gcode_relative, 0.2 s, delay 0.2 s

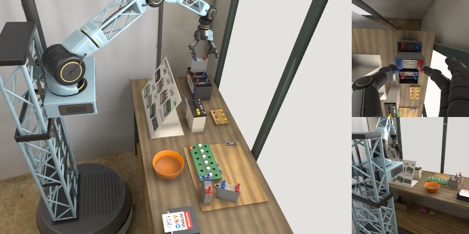R 816 444 250, 1 0 -100, 100 -1 1, 67, tips 0 -48 176, 30 95 176, 0 43 178, -30 101 174. Base. Camera 257 -1061 1168, 20 70 -68, 98 -21 8

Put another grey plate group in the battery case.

G91 G1 X-0.8 Y0.1 Z-13.6 A0.0 B0.0 C0.0 S52.7
